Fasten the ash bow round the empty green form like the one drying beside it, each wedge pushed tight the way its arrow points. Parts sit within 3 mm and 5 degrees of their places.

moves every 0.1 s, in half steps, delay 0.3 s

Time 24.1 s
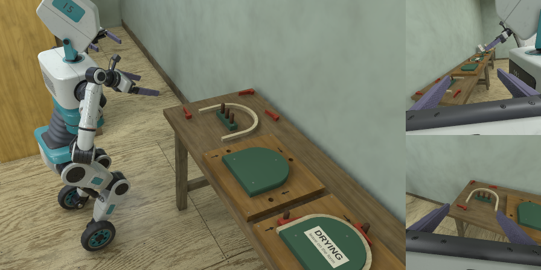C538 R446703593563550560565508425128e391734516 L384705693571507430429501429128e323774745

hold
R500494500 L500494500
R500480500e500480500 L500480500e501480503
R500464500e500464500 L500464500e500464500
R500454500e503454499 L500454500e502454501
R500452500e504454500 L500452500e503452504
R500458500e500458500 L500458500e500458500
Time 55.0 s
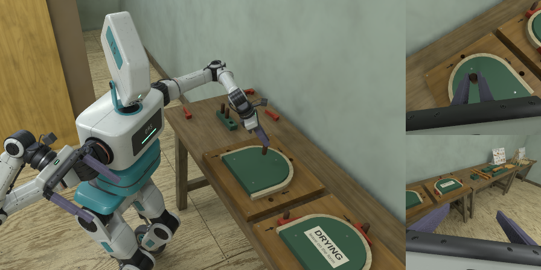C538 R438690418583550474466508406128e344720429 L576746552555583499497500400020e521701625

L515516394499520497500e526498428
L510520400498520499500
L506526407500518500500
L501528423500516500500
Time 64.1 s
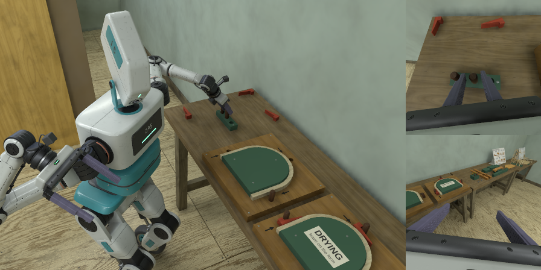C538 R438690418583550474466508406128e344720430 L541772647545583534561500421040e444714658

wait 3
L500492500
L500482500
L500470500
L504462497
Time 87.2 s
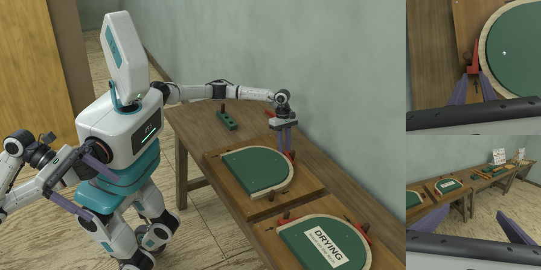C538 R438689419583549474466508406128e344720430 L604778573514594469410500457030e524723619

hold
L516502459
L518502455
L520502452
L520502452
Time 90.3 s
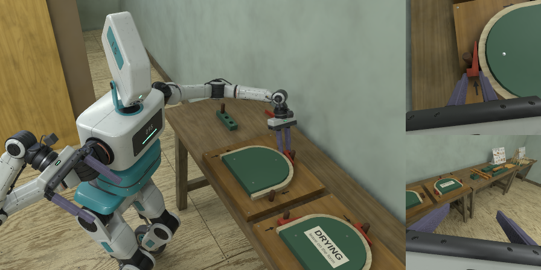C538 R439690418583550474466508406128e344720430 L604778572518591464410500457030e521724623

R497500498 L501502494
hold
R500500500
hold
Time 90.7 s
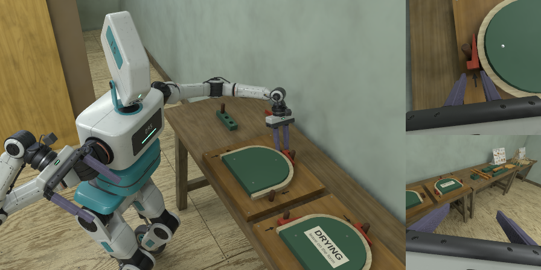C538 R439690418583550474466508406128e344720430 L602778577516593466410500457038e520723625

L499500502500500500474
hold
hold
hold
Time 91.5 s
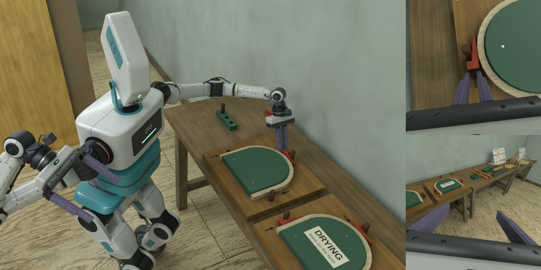C538 R438690418583550474466508406128e344720430 L602778577516593466410500457012e520723625

L503500490
L505500487
L507500483
L508498482
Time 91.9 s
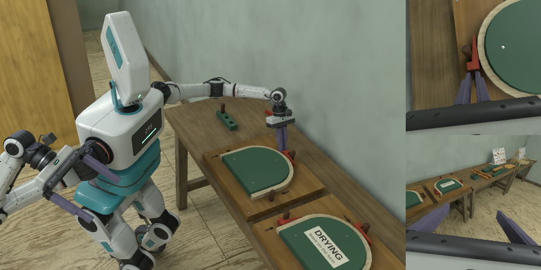C538 R438690418583550474466508406128e344720430 L602778577516593466410500457012e520723624

L510498478
L509498475
L509498475
L507496479
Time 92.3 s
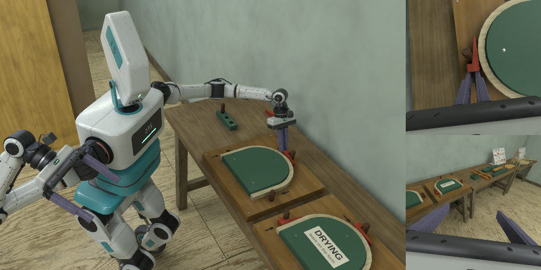C538 R438689419583550474466508406128e344720430 L603778575516593468410500456012e522724622

hold
hold
L504498484
hold
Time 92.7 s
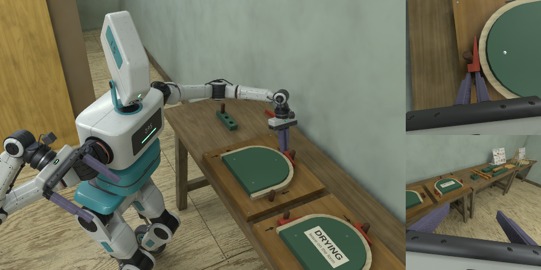C538 R438689419583550474466508406128e344720430 L604778573516593468410500456012e523723620

L505498482
L507498479
L508498477
L506496476
L505496478
hold
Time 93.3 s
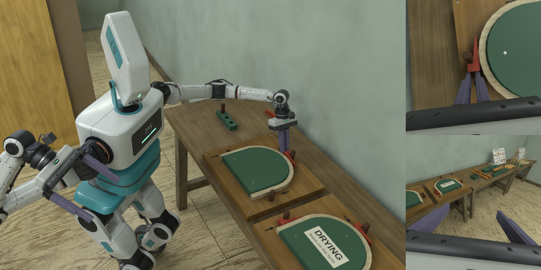C538 R438689419583550474466508406128e344720430 L604778573516594468410500456012e523724620

hold
L500496491
L495496502
L493490508
L496484511
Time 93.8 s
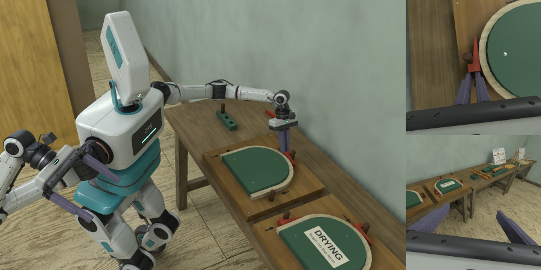C538 R438689419583550474466508406128e344720430 L604778573516594468410500456012e523723620

L494470519498496499500
L492458530498490499500
R500500500 L488452551497482498500
L485454569495476497540
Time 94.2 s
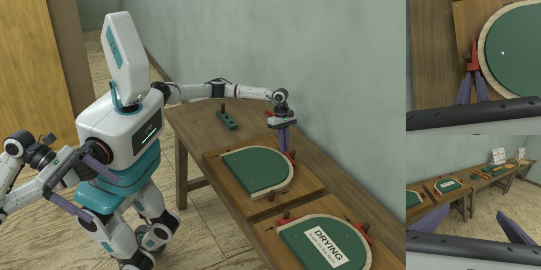C538 R438690418583550474466508406128e344720430 L603776574516593467410500457012e522723622

L481464588495472497540
L480474599495468497540
L480484606493466496536
L479488607493466496500
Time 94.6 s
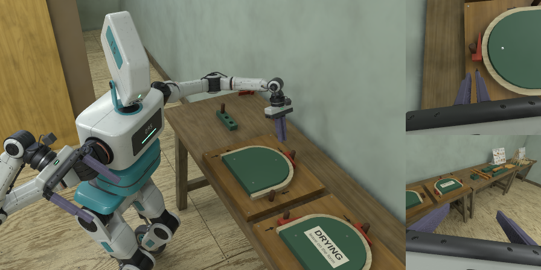C538 R438690418583550474466508406128e344720430 L601767584522592467416501446012e516719632

L478492609496466495500
L480496610496464495500
L480498610496464495500
L480500610497466494500e437454527
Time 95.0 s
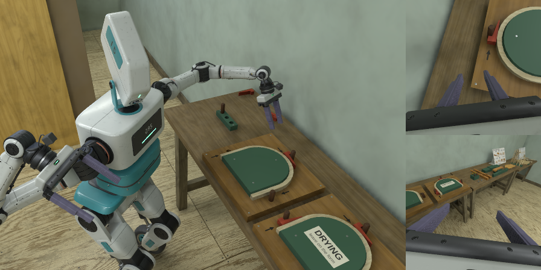C538 R438690418583550474466508406128e344720430 L596762607533589470432500426056e501712646

L479502612497466494500
L479502612497466494500
L478506614499466493500
L479506612499466493500
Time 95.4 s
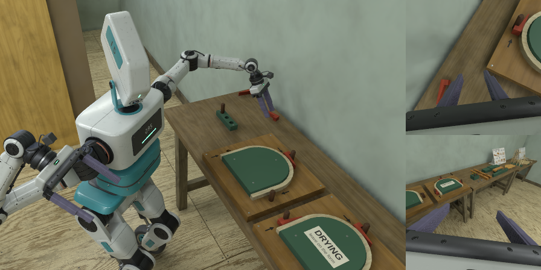C538 R438690418583550474466508406128e344720430 L592762628543587476452500412056e487701653

L479506612499464493500
L480508615499464493500
L480512615501466494500
L481512613501466494500
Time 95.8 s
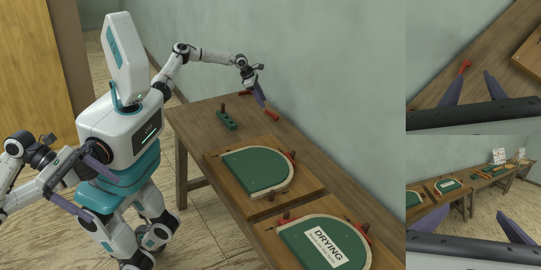C538 R438690418583550474466508406128e344720430 L587763656553584488479500402056e477694656

L481514613501464494500
L481516613501464494500
L482520607501468494500
L484522599504470493500
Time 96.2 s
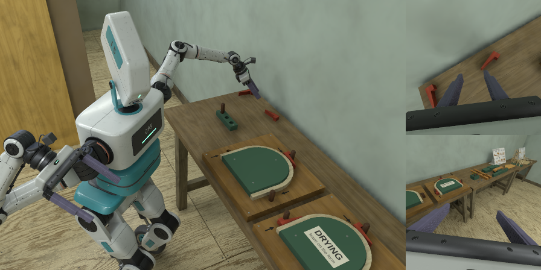C538 R438690418583550474466508406128e344720430 L583765681559581503505500400056e474692656

L489522585503472495500
L493524570502476497500
L498522554502480497500
L498522540504484497500
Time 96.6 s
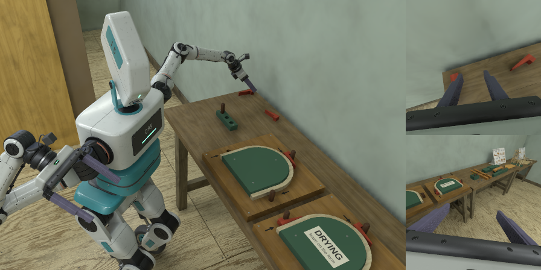C538 R438690418583550474466508406128e344720430 L579769704560578518530500405056e476695656

R500500500 L498516529503490499500
L499512518501494498500
L501506510501496498500
L500502504
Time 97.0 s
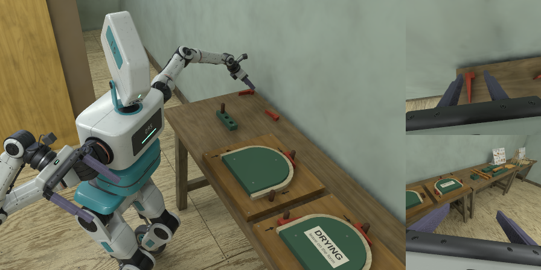C538 R438690418583550474466508406128e344720430 L578774717559576528544500410056e481699656

hold
hold
L504508500
L506518501500498500500
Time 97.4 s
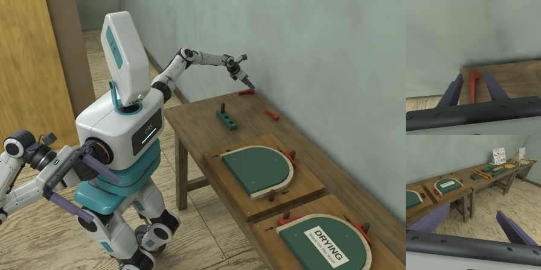C538 R438690418583550474466508406128e344720430 L578775719558575531547500412056e482701655

L510528503
L510532506
L511532504500498500500
L510528506
L507522504
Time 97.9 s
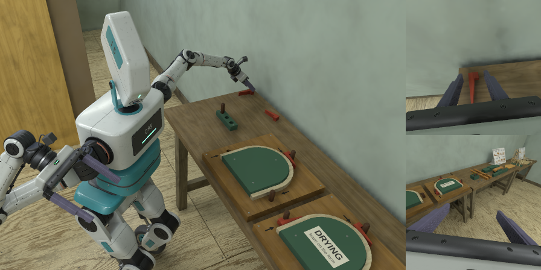C538 R438690418583550474466508406128e344720430 L579779720558575531548500412056e485703655

L505514503500500500460
L503508504502500501460
L502504501502500501460
L500502500500500500500
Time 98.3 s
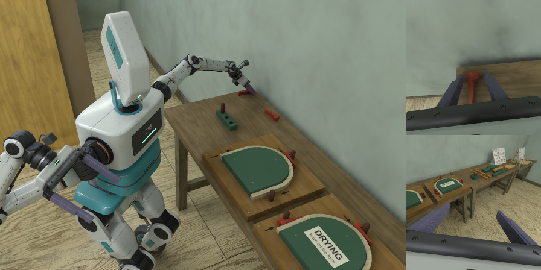C538 R438690418583550474466508406128e344720430 L582785721558575531548500412056e490708652

hold
L500500500500500500463
hold
hold
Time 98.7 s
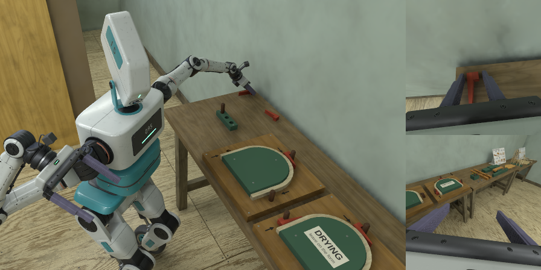C538 R438690418583550474466508406128e344720430 L582786721557575532548500412048e491709652

hold
L500492496
L501482487
L501470469500502500500
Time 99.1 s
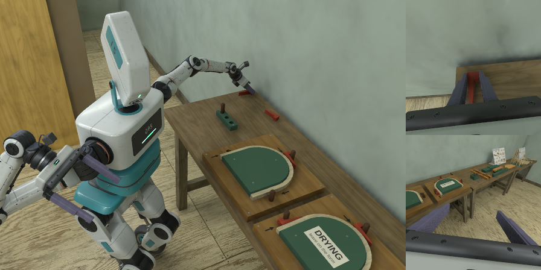C538 R438690418583550474466508406128e344720430 L582786721557575532548500412030e491709652

L503460449
L507456429498504499500e454454513
L510458412498506499500e460456510
L510464400e468456505
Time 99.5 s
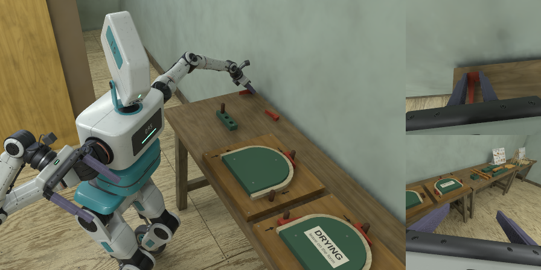C538 R438690418583550474466508406128e344720430 L582782716558575532548501412030e487705654

L510472396499504502500
L511476394500506500500
L509480393
L509482393497504501500
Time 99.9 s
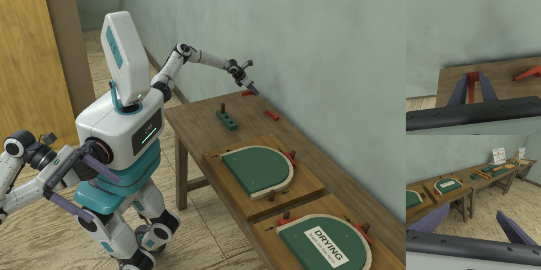C538 R438690418583550474466508406128e344720430 L584774700559575530546500411030e478695656

L509482393497504501500
L509484393500504500500
L512486392500506500500
L512486392
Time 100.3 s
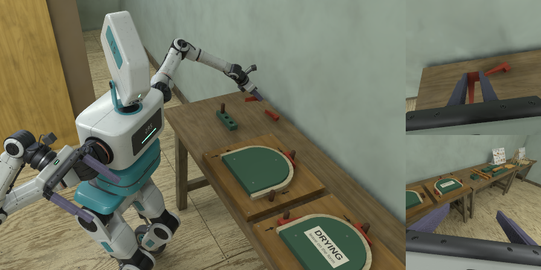C538 R438690418583550474466508406128e344720430 L586769676559575528543500409030e476689655

L511486394500504500500e523528499
L509488393500506500500e529538498
L510488391
L512488392497504501500
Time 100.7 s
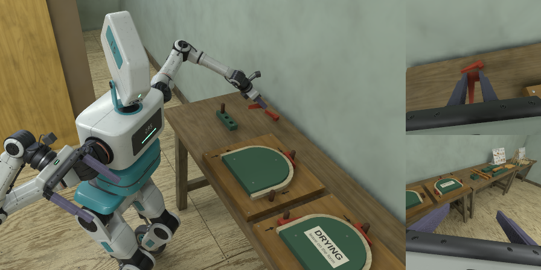C538 R438690418583550474466508406128e344720430 L588765650560575526539500408030e479691655

L511490394499506502500
L509490393500506500500
L510490391
L510490391500504500500
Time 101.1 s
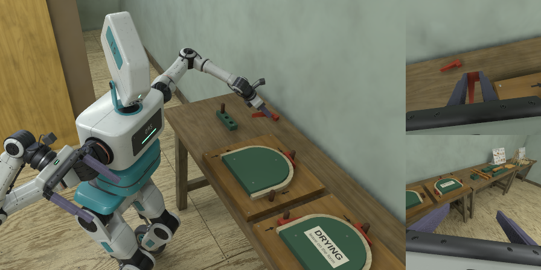C538 R438690418583550474466508406128e344720430 L590762626561576524536500407030e487700654

L511492394500506500500
L511492394e568552439
L510492391500504500500
L510492391500506500500
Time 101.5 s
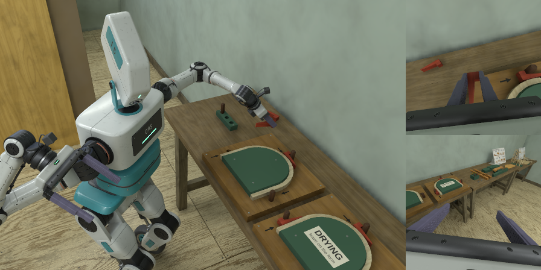C538 R438690418583550474466508406128e344720430 L592759602562576522533500406030e500714646

L509494393
L509494393501504498500
L510496391501504498500e549510415
L510496391498506499500e545484422
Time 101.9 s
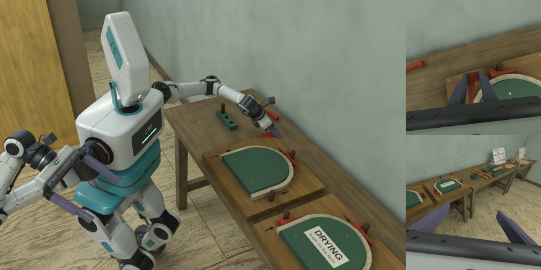C538 R438690418583550474466508406128e344720430 L594758582562576520530500405030e515724631

L509496393498506499500e542466425
L511498394e536466422
L509500393500504500500e531470414
L509502393500506500500e524478411
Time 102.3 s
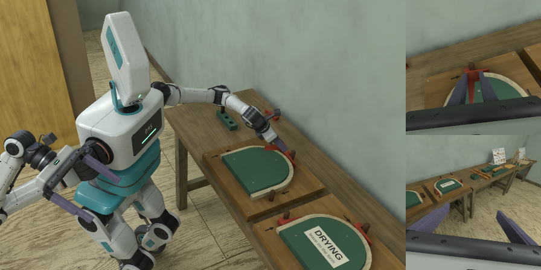C538 R438690418583550474466508406128e344720430 L596757558563575518527500404030e526726613

L510502396498506499500e516486413
L507506408498506499500e510482423
L507510422e506482432
L505512437498504499500
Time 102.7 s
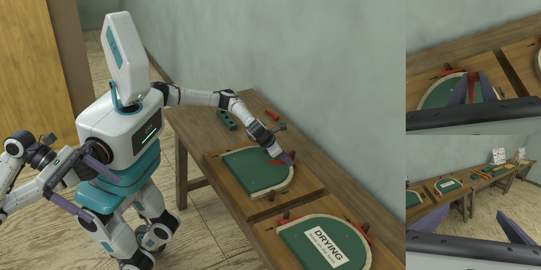C538 R438690418583550474466508406128e344720430 L598757532564575516524501403030e533720594

L505512450
L504512459
L503512465500502500500
L501510473
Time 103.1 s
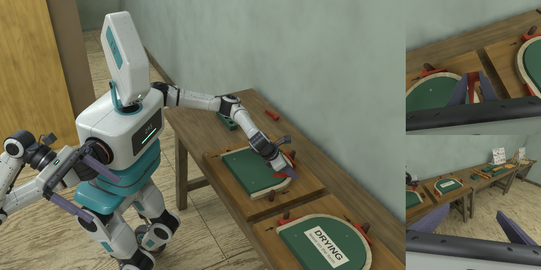C538 R438690418583550474466508406128e344720430 L600759517564575515522500402030e534717579

L501508482500502500500
L501504489
hold
L500500500
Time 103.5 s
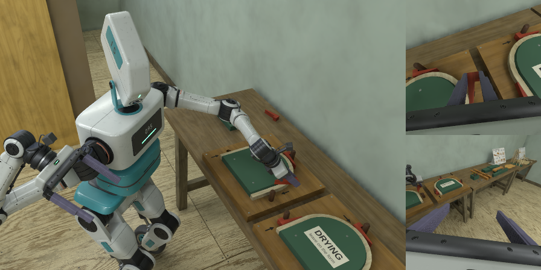C538 R438690418583550474466508406128e344720430 L600761509565575514520500402030e534718571

hold
L499502502
L498512499
L497526498
L495540497
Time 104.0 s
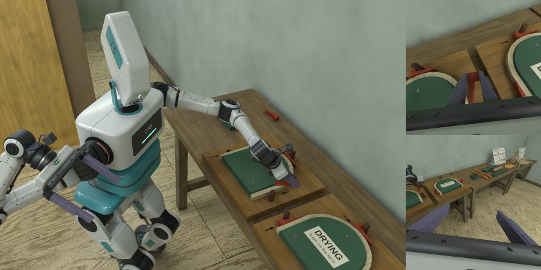C538 R438690418583550474466508406128e344720430 L600762508565575513520500402030e533718570

L493546496
L490544497
L489538496
L484530496
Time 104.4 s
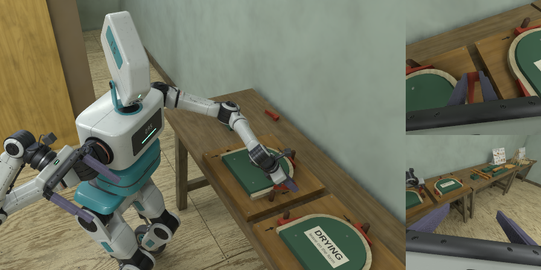C538 R438690418583550474466508406128e344720430 L600767507565575513520500402030e533720570

L482520495
L484512496
L489506496500500500510
L494502499500500500508
